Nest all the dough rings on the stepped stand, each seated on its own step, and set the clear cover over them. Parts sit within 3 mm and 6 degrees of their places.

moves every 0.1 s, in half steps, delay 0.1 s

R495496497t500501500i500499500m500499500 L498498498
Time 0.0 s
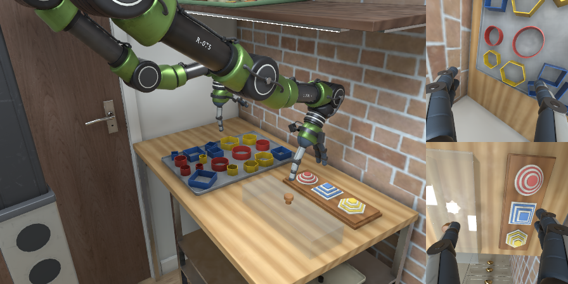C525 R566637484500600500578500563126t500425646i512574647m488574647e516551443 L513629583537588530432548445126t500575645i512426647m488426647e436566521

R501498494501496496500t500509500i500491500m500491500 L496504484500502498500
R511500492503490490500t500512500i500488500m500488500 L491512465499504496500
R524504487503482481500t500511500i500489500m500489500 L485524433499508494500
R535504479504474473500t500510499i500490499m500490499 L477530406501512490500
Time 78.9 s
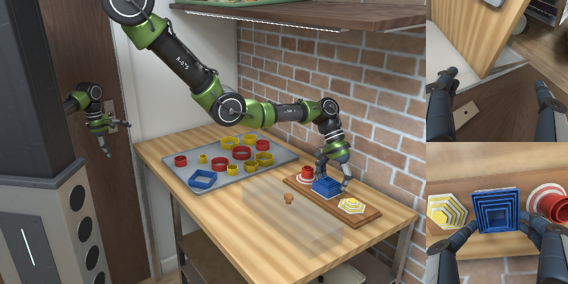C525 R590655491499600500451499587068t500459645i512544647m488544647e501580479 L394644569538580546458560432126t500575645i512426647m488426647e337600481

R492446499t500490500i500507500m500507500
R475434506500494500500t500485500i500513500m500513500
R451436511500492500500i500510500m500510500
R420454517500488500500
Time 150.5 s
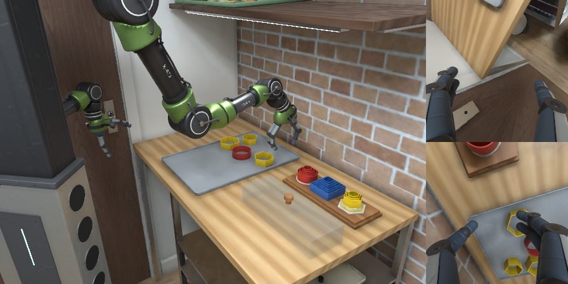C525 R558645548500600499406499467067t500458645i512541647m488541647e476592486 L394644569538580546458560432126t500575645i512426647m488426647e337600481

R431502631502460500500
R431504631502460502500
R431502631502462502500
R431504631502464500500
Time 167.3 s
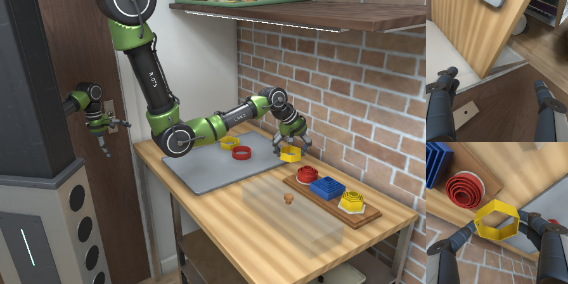C525 R562641518505596527402499521066t500459645i512541647m488541646e464598470 L394644569538580546458560432126t500575645i512426647m488426647e337600481

R583486369500526498500
R583486367500524498500
R585484369500524500500
R583486369498524500500
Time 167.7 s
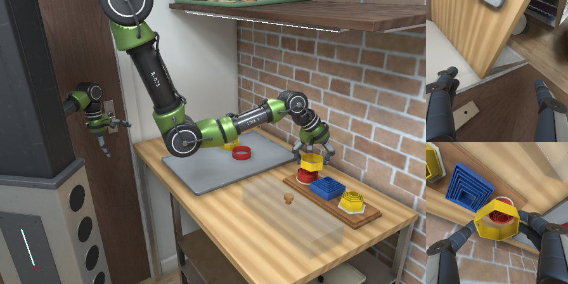C525 R576639498509596527406499533066t500459645i512541646m488541646e470597467 L394644569538580546458560432126t500575645i512426647m488426647e337600481

R585486369498522500500
R581490372498522498500
R574502381500520498500
R564518396500516498500
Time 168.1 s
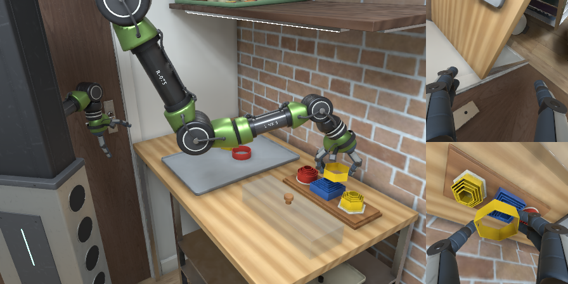C525 R589638478511596525410499544066t500459645i512541646m488541646e480594464 L394644569538580546458560432126t500575645i512426647m488426647e337600481

R546530425500512498500
R526534454
R511524476
R503514490
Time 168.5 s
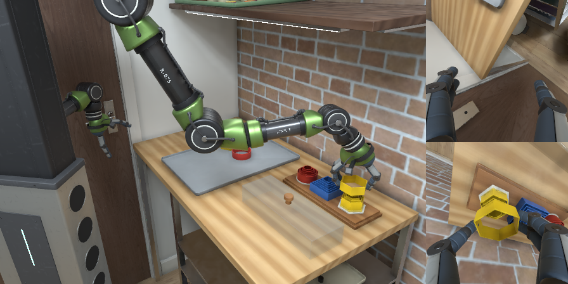C525 R597642467513596524413499550066t500459645i512541646m488541646e487591461 L394644569538580546458560432126t500575645i512426647m488426647e337600481

R499504496500502500500
hold
R498498498
hold
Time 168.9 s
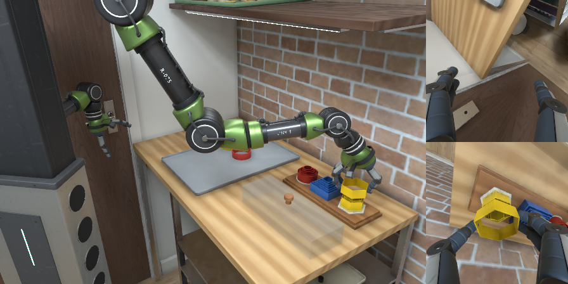C525 R597644466514596524414499551066t500459645i512541646m488541646e488591461 L394644569538580546458560432126t500575645i512426647m488426647e337600481

hold
R498510498
R498524500
R498542500
R498552500
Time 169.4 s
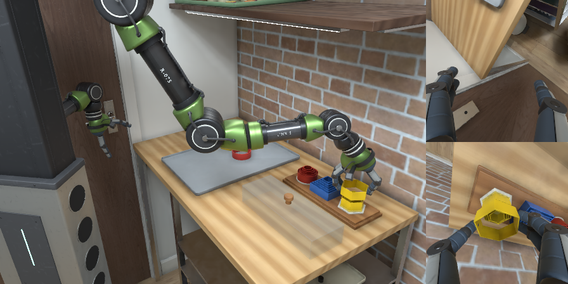C525 R597646466513596524414499551066t500459645i512541646m488541646e488591461 L394644569538580546458560432126t500575645i512426647m488426647e337600481

R498552498
R498544498
R498532498
R498522498
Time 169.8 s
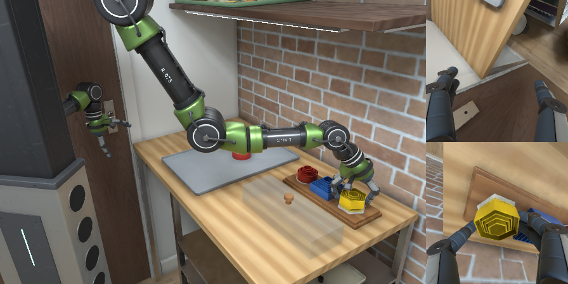C525 R597654466513596524414499551066t500459645i512541646m488541646e488590461 L394644569538580546458560432126t500575645i512426647m488426647e337600481

R498512498
hold
hold
hold
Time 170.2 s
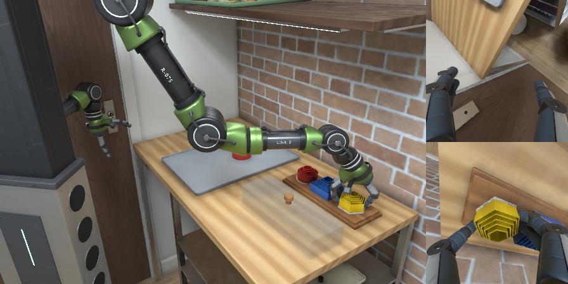C525 R597656466514596524414499551066t500459645i512541646m488541646e489590461 L394644569538580546458560432126t500575645i512426647m488426647e337600481

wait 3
Rt500505500i500496500m500496500
R498496498t500499500i500499500m500499500
Rt500498500i500502500m500502500
R498490498498500500500t500497500i500503500m500503500
R498468498t500497500i500504500m500504500
R494444503t500492500i500508500m500508500
R477424525498498500500t500491500i500508500m500508500
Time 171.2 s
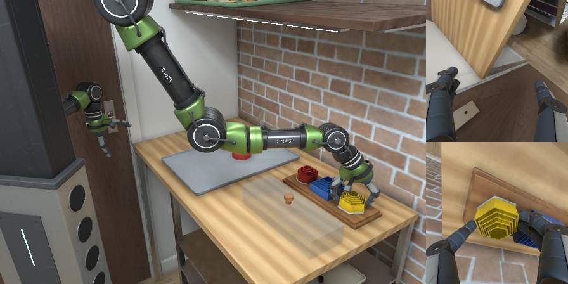C525 R597654466513596523414500551073t500455645i512545647m488545647e489590461 L394644569538580546458560432126t500575645i512426647m488426647e337600481

R457418552496494503500
R433438584494492503500
R417462604493492505500
R407486616493492505500i500501500
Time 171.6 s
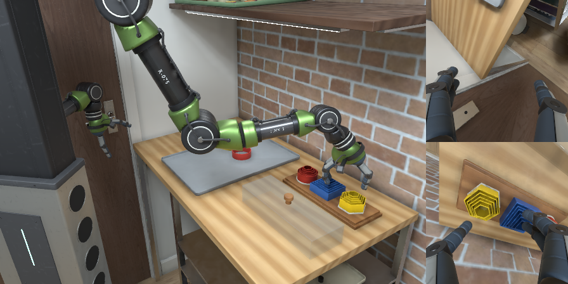C525 R591643475512597521413500548088t500447645i512551647m488552647e484592463 L394644569538580546458560432126t500575645i512426647m488426647e337600481

R406496620493490505500
R406502622493490505500
R406502622493488505500
R404504622493488505500
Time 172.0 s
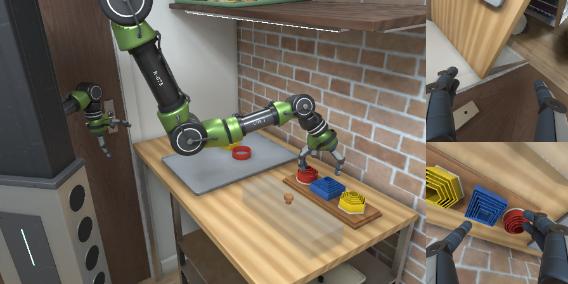C525 R577643493509598517410500544088t500447645i512552647m488552647e474596468 L394644569538580546458560432126t500575645i512426647m488426647e337600481

R404504622493488505500
R404504622493490505500
R404504622490490503500
R404504622490490503500
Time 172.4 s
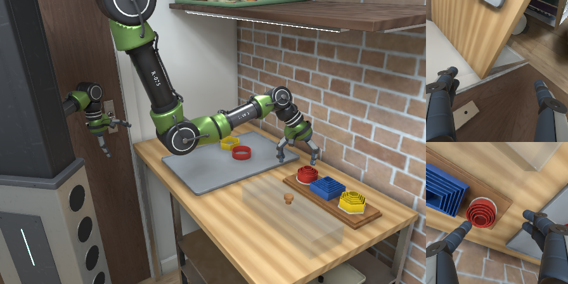C525 R562643513505599513408500539088t500447645i512552647m488552647e468597471 L394644569538580546458560432126t500575645i512426647m488426647e337600481

R404504622490488503500
R404504622493488505500
R404504622493488505500
R404504622493490505500
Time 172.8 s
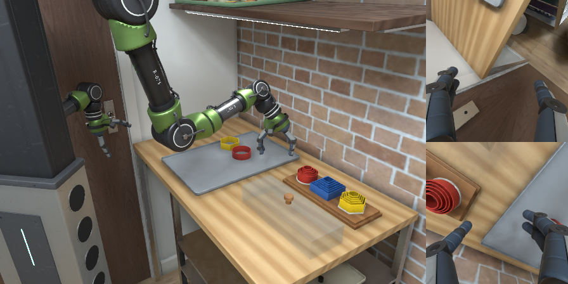C525 R547644532503600508406500533088t500447645i512552647m488552647e465597476 L394644569538580546458560432126t500575645i512426647m488426647e337600481

R404504622492490503500
R404504622492490503500
R404508620492490503500
R412518609492492503500
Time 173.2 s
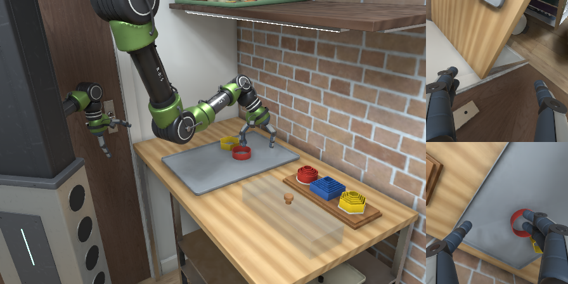C525 R533645551501600504404500528088t500447645i512552647m488552647e464596483 L394644569538580546458560432126t500575645i512426647m488426647e337600481

R424530593494494503500
R446538566
R467538539498496500500
R484528518
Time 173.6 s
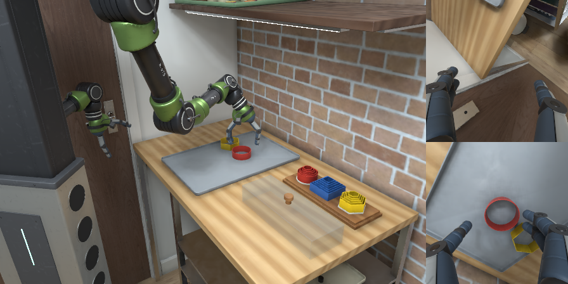C525 R522650566500600500403500525088t500447645i512552647m488552647e464593493 L394644569538580546458560432126t500575645i512426647m488426647e337600481

R493516505
hold
hold
hold
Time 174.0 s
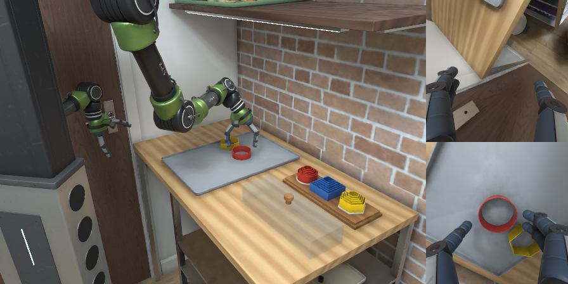C525 R521653567500600500403500524088t500447645i512552647m488552647e464592495 L394644569538580546458560432126t500575645i512426647m488426647e337600481

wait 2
R498512498
R498526498
R498538498
R498540498
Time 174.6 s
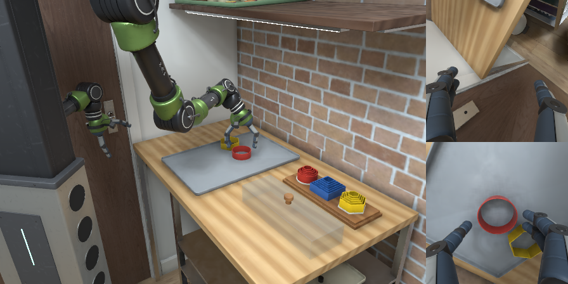C525 R520655567500600500403500524088t500447645i512552647m488552647e464592495 L394644569538580546458560432126t500575645i512426647m488426647e337600481

R498530498
hold
hold
hold
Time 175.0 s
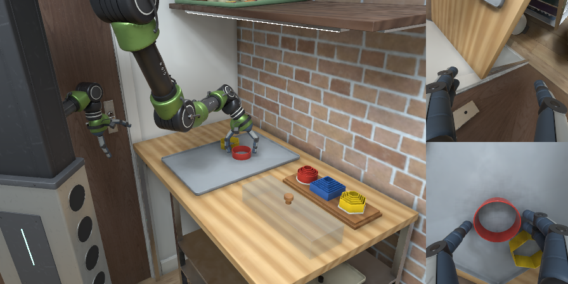C525 R520660567500600500403500524088t500447645i512552647m488552647e464592495 L394644569538580546458560432126t500575645i512426647m488426647e337600481

hold
Rt500504500i500496500m500496500
Rt500505500i500495500m500495500
Rt500505500m500495500
Rt500505500i500495500m500495500
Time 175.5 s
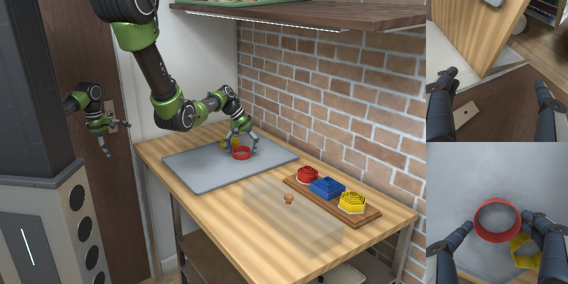C525 R520661567500600500403500524080t500451645i512548647m488548647e464592495 L394644569538580546458560432126t500575645i512426647m488426647e337600481

Rt500505500i500495500m500495500
Rt500501500i500495500m500495500
Rt500502500i500499500m500499500
Rt500506500i500497500m500497500
Rt500510500i500495500m500495500
Rt500511500i500493500m500494500
R500494498i500492500m500492500
R500472498
R503448494
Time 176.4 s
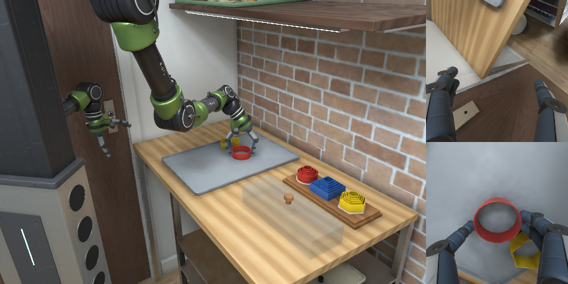C525 R520660567500600500403500524075t500454646i512546647m488545647e464592495 L394644569538580546458560432126t500575645i512426647m488426647e337600481

R522432473
R549428445
R573442417
R589456401
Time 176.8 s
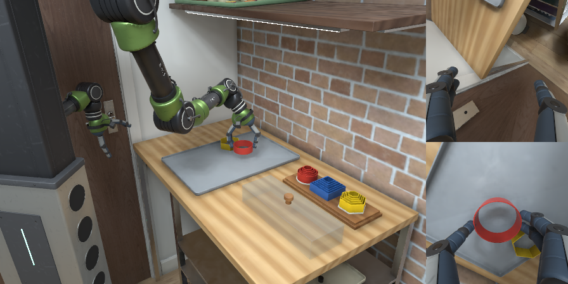C525 R523652564500600500403500524075t500454646i512546647m488545647e464593493 L394644569538580546458560432126t500575645i512426647m488426647e337600481

R598468392
R600474389
R602476387
R600476387
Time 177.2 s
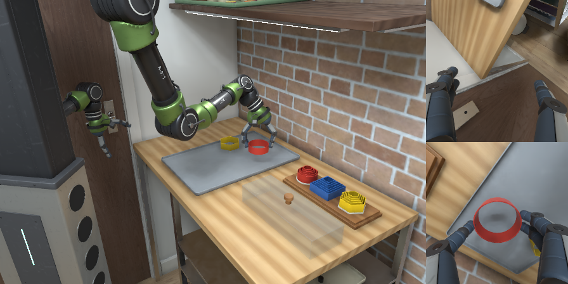C525 R538646549500600500403500524075t500454646i512546647m488545647e467595485 L394644569538580546458560432126t500575645i512426647m488426647e337600481

R602476387
R602476387
R602476387
R600476389
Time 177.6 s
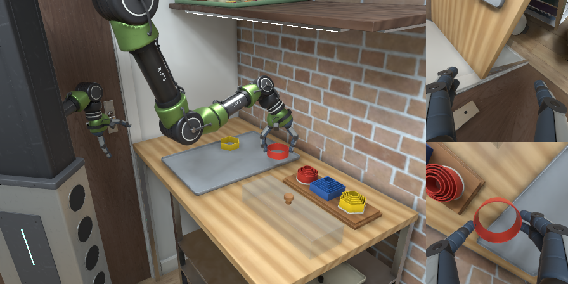C525 R554643531499600500403499524075t500454646i512546647m488545647e471595480 L394644569538580546458560432126t500575645i512426647m488426647e337600481

R593482396
R582492408
R561506431
R538516454
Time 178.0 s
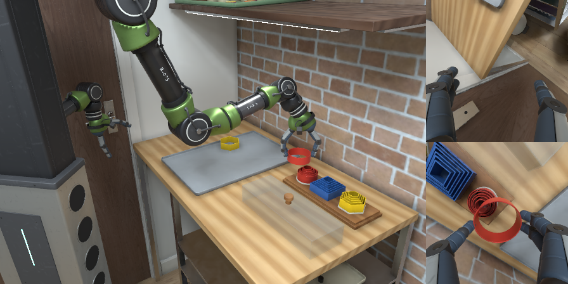C525 R569640515500600500403500524075t500454646i512546647m488545647e477593477 L394644569538580546458560432126t500575645i512426647m488426647e337600481

R519516475
hold
hold
hold
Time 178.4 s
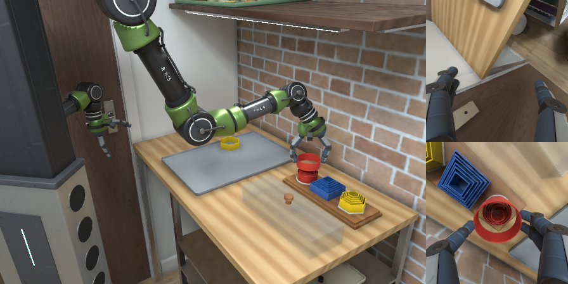C525 R574643510500600500403500524075t500454646i512546647m488545647e479593476 L394644569538580546458560432126t500575645i512426647m488426647e337600481

hold
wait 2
R496512499
R494528501
R494546501
